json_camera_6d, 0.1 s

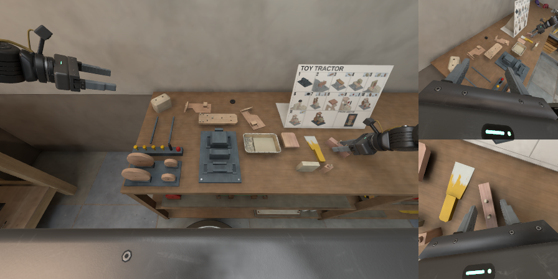R 608 32 714, -27 16 95, 84 -44 31, 52. L -318 -190 485, 75 -7 66, 50 71 -50, 80. Base. Head 0 55. Camera 1413, 0 -57 -82
{"right": {"position": [0.608, 0.032, 0.714], "rotation": [-0.468, -0.883, 0.013, 0.842, -0.442, 0.308], "gripper": 0.052}, "left": {"position": [-0.318, -0.190, 0.485], "rotation": [0.433, -0.705, -0.562, 0.504, 0.706, -0.497], "gripper": 0.080}, "base": [0.000, 0.000, 0.000], "head": [-0.002, 0.959]}

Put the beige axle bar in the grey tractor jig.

{"right": {"position": [0.608, 0.032, 0.713], "rotation": [-0.468, -0.884, 0.013, 0.843, -0.442, 0.307], "gripper": 0.013}, "left": {"position": [-0.318, -0.190, 0.485], "rotation": [0.433, -0.705, -0.562, 0.504, 0.706, -0.497], "gripper": 0.080}, "base": [0.000, 0.000, 0.000], "head": [-0.002, 0.959]}
